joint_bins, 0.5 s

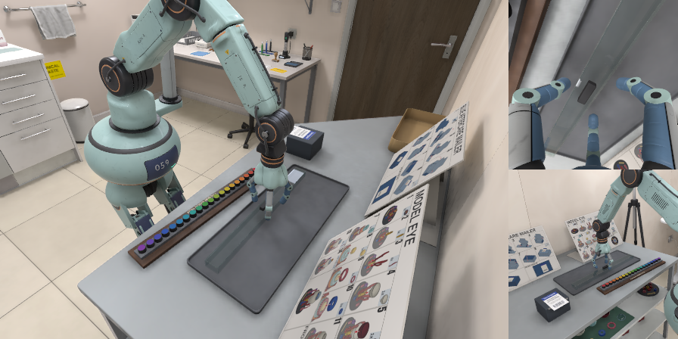R joints -1 41 98 0 36 2, 512 9 47, -1 0 -100, 100 -2 -1, 77, tips 0 -46 147, 40 23 147, -40 23 147. Torso joints 300. Base. Camera 798 -527 604, -44 69 -58, 84 55 2

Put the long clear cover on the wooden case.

128 135 128 128 121 129 138 128 128 128 128 128 128 128 128 128 128 128 128 128
